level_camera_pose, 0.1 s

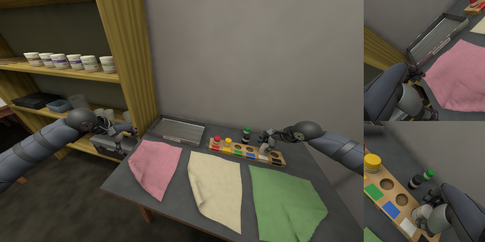R 416 465 420, 0 100 0, 6 0 100, 27, tips 15 26 124, 21 67 126, 4 69 126, -12 63 121, -28 65 110. L -245 409 394, 0 100 1, -45 1 -89, 79, tips 15 1 125, 21 -94 126, 4 -94 125, -12 -95 122, -28 -95 107. Base. Camera 532, 0 58 81, 100 0 0
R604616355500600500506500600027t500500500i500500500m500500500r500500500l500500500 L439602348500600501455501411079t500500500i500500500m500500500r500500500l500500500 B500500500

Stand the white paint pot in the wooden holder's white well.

R604619355500600500506500600012t500511498i500494499m500494498r500501500l500501500
